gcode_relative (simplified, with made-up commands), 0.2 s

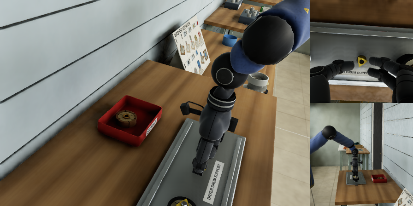R 666 123 39, 0 0 -100, 26 -97 0, 32, tips 0 -28 159, 15 27 160, -15 27 160. Camera 501 644 536, 46 -70 -54, -79 -61 13

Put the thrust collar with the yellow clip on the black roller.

G91 G1 X0.7 Y0.2 Z-1.7 A0.1 B0.1 C1.7 S32.1
